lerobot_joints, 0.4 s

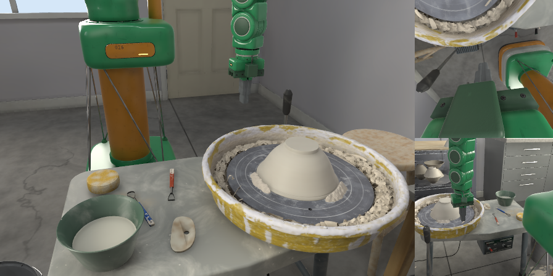R joints -47 16 -1 31 7 2 39, 378 360 667, 0 0 -100, 4 -100 0, 0. Camera 1195 17 966, -86 24 -44, 26 96 1
{"j1.pos": -47.4, "j2.pos": 16.2, "j3.pos": -0.8, "j4.pos": 31.1, "j5.pos": 7.1, "j6.pos": 2.4, "j7.pos": 39.4, "grip.pos": 0}

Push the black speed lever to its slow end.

{"j1.pos": -54.7, "j2.pos": 18.0, "j3.pos": -2.5, "j4.pos": 28.1, "j5.pos": 13.5, "j6.pos": 4.6, "j7.pos": 45.9, "grip.pos": 0}
